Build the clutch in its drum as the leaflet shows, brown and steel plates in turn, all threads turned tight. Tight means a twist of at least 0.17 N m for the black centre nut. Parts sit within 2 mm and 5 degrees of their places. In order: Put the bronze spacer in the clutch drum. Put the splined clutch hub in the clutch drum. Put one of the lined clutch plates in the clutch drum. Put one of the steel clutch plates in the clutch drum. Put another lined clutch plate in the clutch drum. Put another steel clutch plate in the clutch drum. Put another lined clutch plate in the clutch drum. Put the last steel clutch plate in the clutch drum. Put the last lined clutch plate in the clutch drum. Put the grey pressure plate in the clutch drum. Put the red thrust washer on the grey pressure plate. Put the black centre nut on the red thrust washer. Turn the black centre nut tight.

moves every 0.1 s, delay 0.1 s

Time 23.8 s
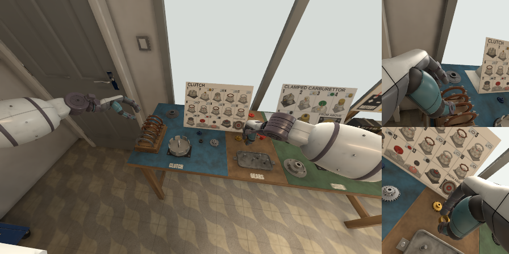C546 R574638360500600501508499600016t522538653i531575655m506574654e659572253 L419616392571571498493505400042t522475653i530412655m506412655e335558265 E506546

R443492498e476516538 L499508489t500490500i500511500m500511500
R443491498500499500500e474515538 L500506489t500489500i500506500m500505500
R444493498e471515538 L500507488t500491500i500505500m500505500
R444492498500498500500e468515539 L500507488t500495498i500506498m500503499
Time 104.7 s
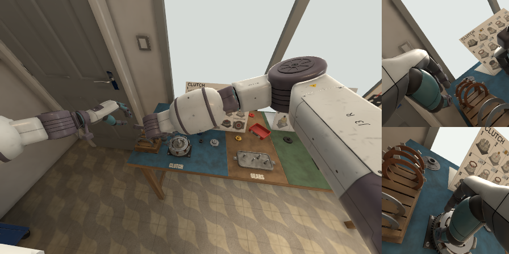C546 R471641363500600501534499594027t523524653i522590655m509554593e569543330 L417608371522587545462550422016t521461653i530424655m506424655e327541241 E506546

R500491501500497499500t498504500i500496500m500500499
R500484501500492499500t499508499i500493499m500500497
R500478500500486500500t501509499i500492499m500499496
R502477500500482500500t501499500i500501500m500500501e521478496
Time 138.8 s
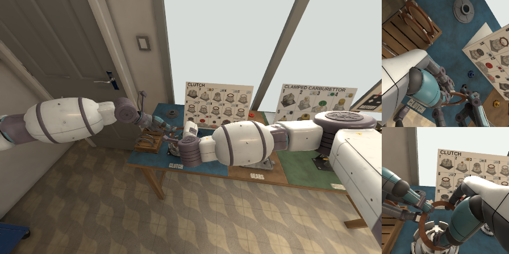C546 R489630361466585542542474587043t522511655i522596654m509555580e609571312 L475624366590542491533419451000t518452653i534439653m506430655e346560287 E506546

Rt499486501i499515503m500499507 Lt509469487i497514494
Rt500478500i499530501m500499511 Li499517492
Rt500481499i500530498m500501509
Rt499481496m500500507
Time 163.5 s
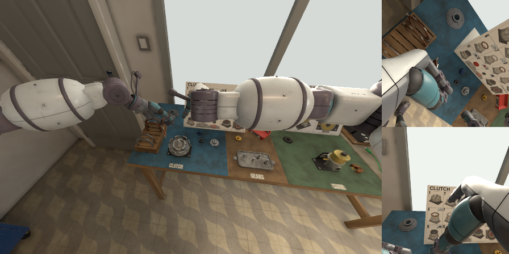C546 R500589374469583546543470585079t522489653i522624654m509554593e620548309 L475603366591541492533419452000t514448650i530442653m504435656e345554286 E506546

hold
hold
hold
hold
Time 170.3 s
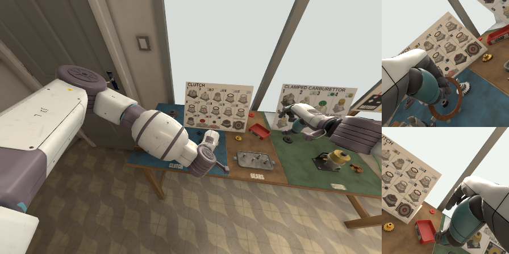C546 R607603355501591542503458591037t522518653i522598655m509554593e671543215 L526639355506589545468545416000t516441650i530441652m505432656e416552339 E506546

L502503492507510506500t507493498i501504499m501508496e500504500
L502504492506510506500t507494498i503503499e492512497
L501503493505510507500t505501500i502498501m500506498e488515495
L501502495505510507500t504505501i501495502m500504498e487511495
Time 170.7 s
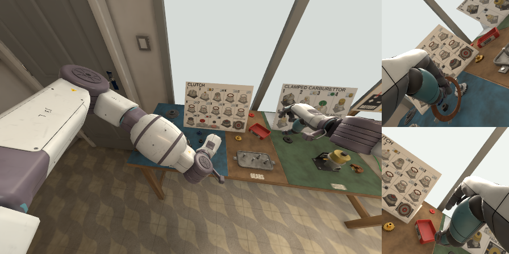C546 R607603355501591542503458591037t522518653i522598655m509554593e671543215 L527640351505584554453550427000t516441650i530442653m505432656e417553339 E506546

L500504494505510507500t503507502i501494503m500502499e491506497
L500504494505510507500t503505501m500502499e492505497
L501503494505511508500i502495502e489507496
L501503495505511508500t502504501i501496501e486511494
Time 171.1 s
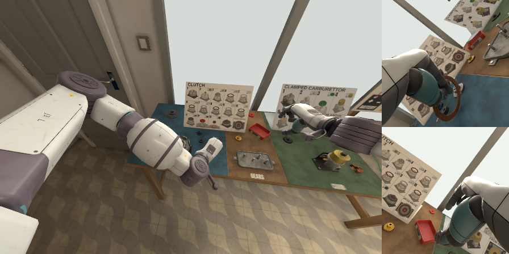C546 R607603355501591542503458591037t522518653i522598655m509554593e671543215 L527642349504580559438549438000t516443650i531439654m504432656e413556338 E506546

L501503495505510507500t503497499i500502498m501504498e486511494
L500503494504510507500t504485494i499511495m501508496e491504496
L501503494504510507500t506474489i497518491m502511494e491503497
L501503494505510507500t506474488i496517491m502511494e489505496
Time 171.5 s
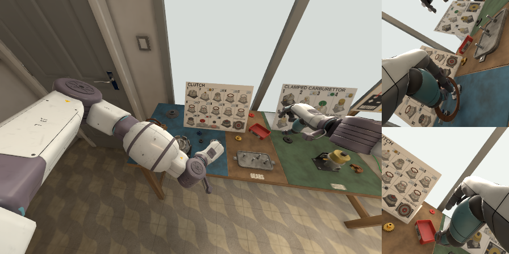C546 R607603355501591542503458591037t522518653i522598655m509554593e671543215 L527643347504577564425545452000t518444650i533438654m504435655e409559336 E506546

L501504494504510507500t505478490i495512494e492502497
L500502495504509506500e494499498
L500502496503507505500i497512494m502512494e494500498
Li495508496
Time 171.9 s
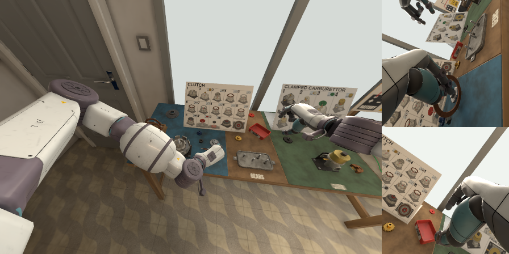C546 R607603355501591542503458591037t522518653i522598655m509554593e671543215 L528643345506573568415539466000t520435647i535445651m505435655e406560335 E506546

Lt505483492i495509495
Li497511494
Lt504486494i495508496m502511495
Lt503493497i495503498m502508496
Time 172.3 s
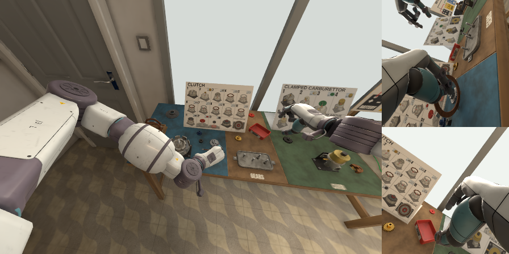C546 R607603355501591542503458591037t522518653i522598655m509554593e671543215 L528644345506572569413538469000t521433647i534445651m505435655e405561334 E506546

Lt502498499i496502500m501506497
Lt501504501i499501500m501505498
Lt501506501i500500501m500504498
Lt500509502i501497501m500503499
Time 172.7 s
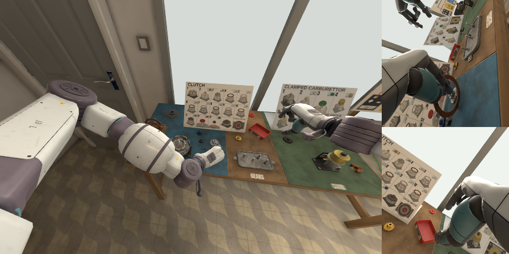C546 R607603355501591542503458591037t522518653i522598655m509554593e671543215 L528644345506572569413538469000t519434648i531442653m505434655e405561334 E506546

Lt500511503i501495502m500501500
Lt499510503i502494502
Li503494502m500500501
L500500500500502501500t498513503i503491503m500498501e497500499
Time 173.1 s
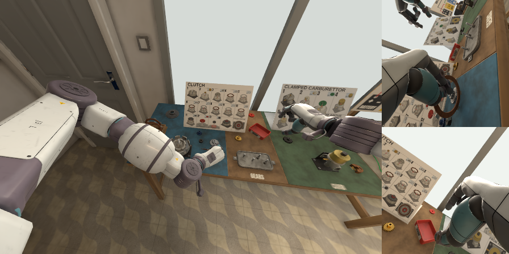C546 R607603355501591542503458591037t522518653i522598655m509554593e671543215 L528644345506572569413538469000t519436647i532443653m504435655e405561334 E506546

L500500500500504502500t497521503i503484505m500491501e493500497
L499500500501505503500t497528503i504477506m499486501e490500496
L499499500501506504500t496529504i505477506m499485502e490499496
L499500500500506504500t499516502i501489501m501490500
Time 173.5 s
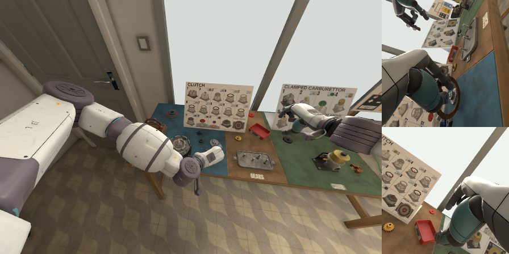C546 R607603355501591542503458591037t522518653i522598655m509554593e671543215 L528644345507572569410535474011t516457649i536425658m503425656e402561333 E506546

L500500501500505503500t501505501i498495499
L500500501500503502500t503501501i497497498
Lt503500501i497499498m501500499
hold
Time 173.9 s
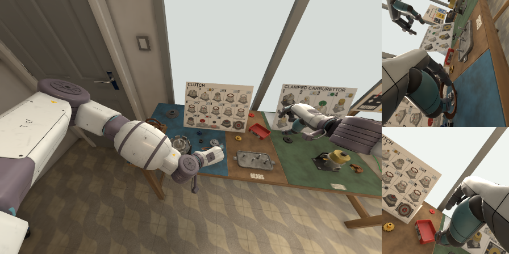C546 R607603355501591542503458591037t522518653i522598655m509554593e671543215 L527644345509572569407531479027t517466651i534418657m505418655e401559333 E506546

Lt502499501i498501499
hold
Lt501499501i498500499
L499499498501502501500t501499501
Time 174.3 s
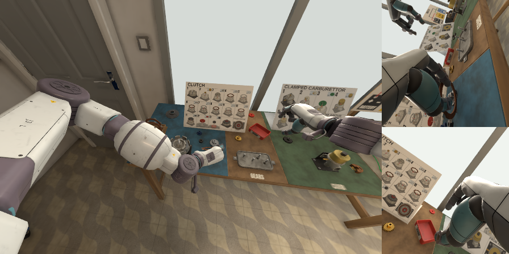C546 R607603355501591542503458591037t522518653i522598655m509554593e671543215 L527644345509572569407531479025t520465652i532420655m505419654e401558333 E506546

L498499494503505503500
L498499491505507504500m500501500e495500498
L498500490505508505500t501500501i499500500e490508494
L498500490505507504500e490509494
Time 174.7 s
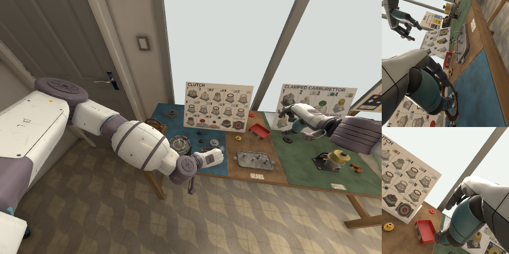C546 R607603355501591542503458591037t522518653i522598655m509554593e671543215 L527644342511569572405528487024t520464653i531419655m505419654e400558333 E506546

L498500490505506503500
L498502489504504502500
L498504487504502501500e496515495
L498504486503500500500e494523493
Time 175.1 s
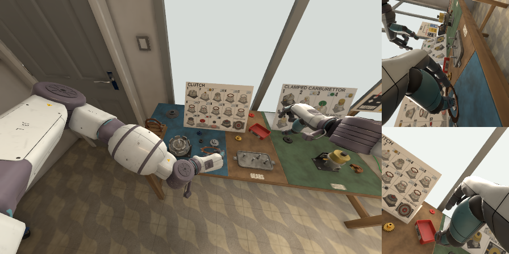C546 R607603355501591542503458591037t522518653i522598655m509554593e671543215 L526644338513564575403524496024t521465654i530419655m505420654e397560331 E506546

L498504486503500499500e493525491
L498503486503500499500
L498502486503500499500
L498498486
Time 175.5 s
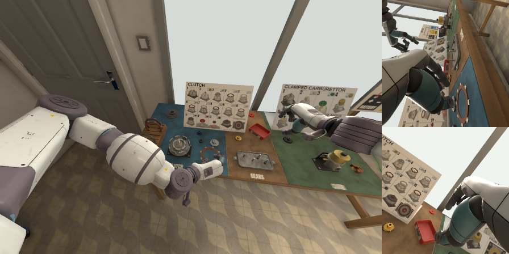C546 R607603355501591542503458591037t522518653i522598655m509554593e671543215 L525645332514561578403525497024t521465654i530419655m505420654e395569328 E506546

L498491486499500501500
L499485488497500501500
L499484491496500501500e500486503
L499489495497500500500e500488503
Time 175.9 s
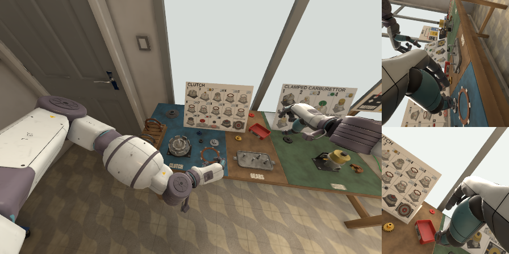C546 R607603355501591542503458591037t522518653i522598655m509554593e671543215 L525641327513563577403525497024t521465654i530419655m505420654e394570328 E506546

Le500494502
hold
L500499500
hold
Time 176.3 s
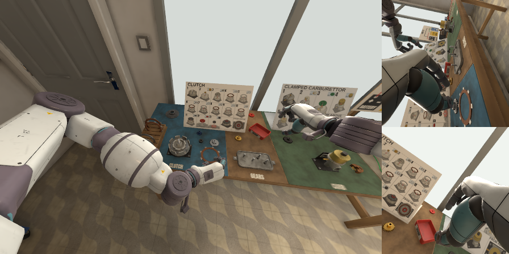C546 R607603355501591542503458591037t522518653i522598655m509554593e671543215 L524639326513564576403524496024t521465654i530419655m505420654e394567328 E506546

Rt500498500i500502500
Rt499490501i499511501
Rt500483502i500518501
Rt500475499i500525498
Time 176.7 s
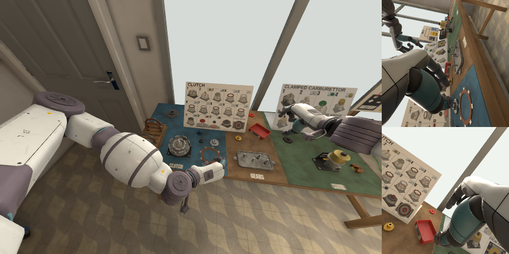C546 R607603355501591542503458591047t521512654i521606655m509554593e671543215 L524639326513564576403524496024t521465654i530419655m505420654e394567328 E506546

Rt501483499i501516498
Rt500486497i501509498
Ri500505499
hold
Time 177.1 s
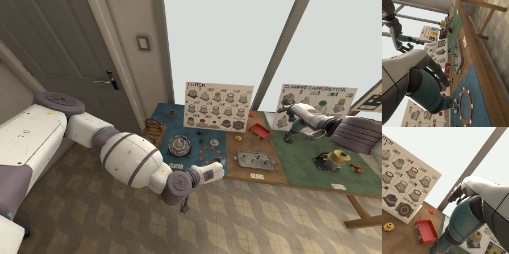C546 R607603355501591542503458591080t522489653i522626654m509554593e671543215 L524639326513564576403524496024t521465654i530419655m505420654e394567328 E506546

hold
hold
Le493510494
Le485523486
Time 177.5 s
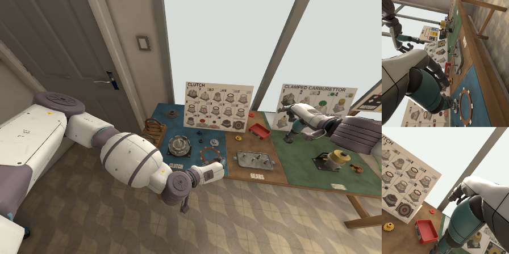C546 R607603355501591542503458591085t521486652i521629653m509554593e671543215 L525639326513564576403524496024t521465654i530419655m505420654e394567328 E506546

L500500500e481531480
Le482532479
Le483531478
Le485532477
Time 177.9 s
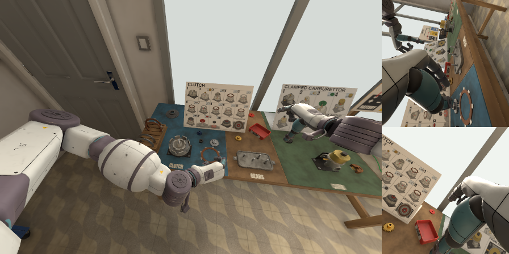C546 R607603355501591542503458591085t521486652i521629653m509554593e671543215 L525639326513564575403524496024t521465654i530419655m505420654e388577322 E506546

L501499500e487530477
Le488530476
Le489529476
Le491529475
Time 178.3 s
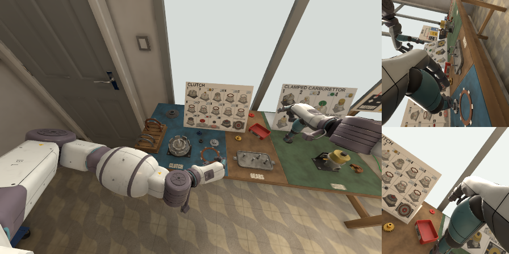C546 R607603355501591542503458591085t521486652i521629653m509554593e671543215 L524639326513564575403524496024t521465654i530419655m505420654e382590313 E506546

Le492529475
Le493528475
L501500500e495528475
Le496527474
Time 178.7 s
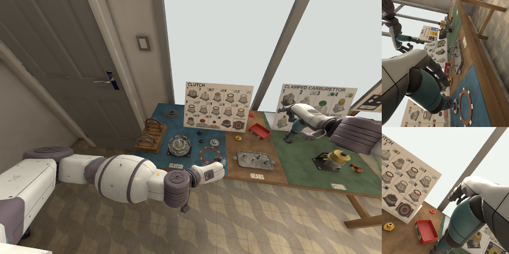C546 R607603355501591542503458591085t521486652i521629653m509554593e671543215 L524639326513565575403524496024t521465654i530419655m505420654e379601303 E506546

Le497526473
L500500500e498526473
Le499526473
Le501526473
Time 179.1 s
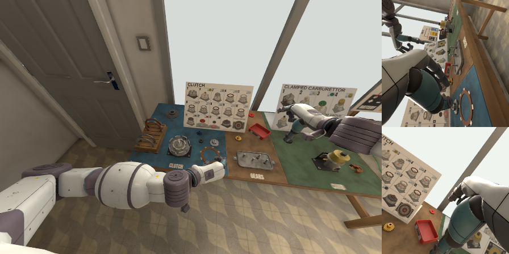C546 R607603355501591542503458591085t521486652i521629653m509554593e671543215 L525639326513565575403524496024t521465654i530419655m505420654e378612293 E506546

Le502525472
Le503525471
Le505525471
Le506525471
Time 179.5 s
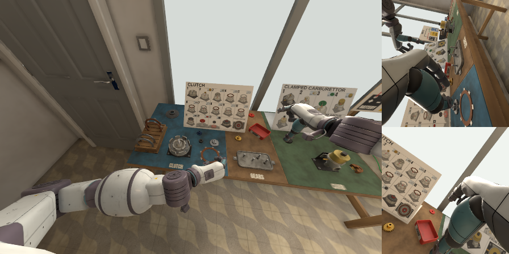C546 R607603355501591542503458591085t521486652i521629653m509554593e671543215 L524639326513565575403524496024t521465654i530419655m505420654e379622281 E506546

L500499500e508524470
Le509523469
Le511522469
Le512522469
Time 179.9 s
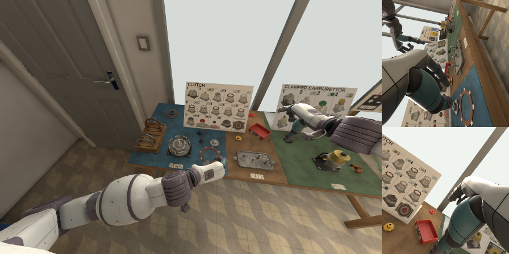C546 R607603355501591542503458591085t521486652i521629653m509554593e671543215 L524639326513565575403524496024t521465654i530419655m505420654e382632270 E506546

Le514522468
Le515522468
Le517521468
L500500500e518520467
